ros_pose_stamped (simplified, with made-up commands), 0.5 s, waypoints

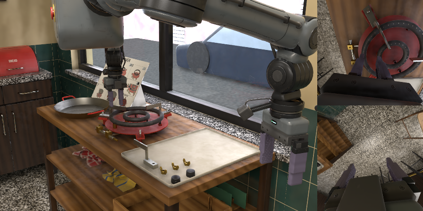R 336 -519 1117, 0 0 -100, 0 -100 0, 94. L 164 467 995, 0 0 -100, 99 13 0, 36. Base. Camera -124 -1126 1484, 28 91 -30, 95 -30 -1
right_pose: {position: {x: 0.3364, y: -0.5188, z: 1.1171}, orientation: {x: 1.000, y: 0.000, z: 0.000, w: 0.000}}
right_gripper: {position: 0.0940}
left_pose: {position: {x: 0.1636, y: 0.4672, z: 0.9954}, orientation: {x: 0.661, y: 0.750, z: 0.000, w: 0.001}}
left_gripper: {position: 0.0358}
base: {forward: 0.0000, left: 0.0000, turn_left: 0.000}

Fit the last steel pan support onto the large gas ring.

right_pose: {position: {x: 0.3366, y: -0.5187, z: 1.1174}, orientation: {x: 1.000, y: 0.000, z: 0.000, w: 0.000}}
left_pose: {position: {x: 0.1801, y: 0.3502, z: 0.9951}, orientation: {x: 0.926, y: 0.378, z: -0.001, w: 0.000}}
